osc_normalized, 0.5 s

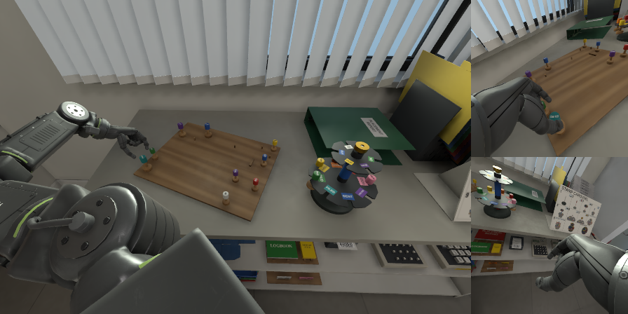R 423 -299 204, -7 26 -96, 97 25 0, 26, tips 13 13 104, 13 66 106, 5 37 62, -8 34 56, -18 33 50. L 176 645 99, 11 -41 -90, -96 -27 0, 25, tips 12 -13 104, 12 -65 106, 6 -37 62, -9 -34 56, -18 -33 50. Base. Head 49 45. Camera 104 62 555, 46 54 -70, 76 -65 0

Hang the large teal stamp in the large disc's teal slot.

[0.000, 0.000, 0.000, 0.000, 0.000, 0.000, 0.37, 0.000, 0.000, 0.000, 0.000, 0.000, 0.000, 0.000, 0.000, 0.000, 0.000, 0.000, 0.000, 0.000, 0.000, 0.000, 0.004, -0.004, -0.001, 0.000, 0.000, 0.000, 0.37, 0.000, 0.000, 0.000, 0.000, 0.000, 0.000, 0.000, 0.000, 0.000, 0.000, 0.000, 0.000, 0.000, 0.000, 0.000, 0.000, 0.000, 0.000, 0.000, 0.000]
